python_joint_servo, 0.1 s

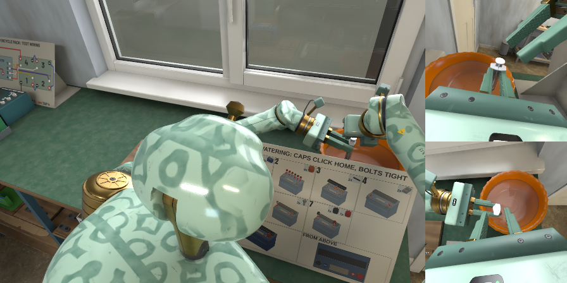R joints 105 12 -76 68 -132 80 0, 712 12 222, 51 35 -79, 57 -82 0, 36. L joints 83 18 -59 48 -69 62 -92, 731 32 159, 27 -93 -26, -96 -28 0, 15. Torso joints 198. Base. Camera 24 -181 772, 50 57 -66, 71 -70 -8
right.servo_j([1.837, 0.206, -1.325, 1.194, -2.306, 1.398, -0.003])
right.gripper.move(0.036)
left.servo_j([1.447, 0.321, -1.021, 0.846, -1.207, 1.083, -1.599])
left.gripper.move(0.015)
torso.move(0.198)
base.move(0.000, 0.000, 0.000)

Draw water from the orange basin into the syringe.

right.servo_j([1.836, 0.198, -1.325, 1.181, -2.305, 1.393, -0.007])
left.gripper.move(0.000)
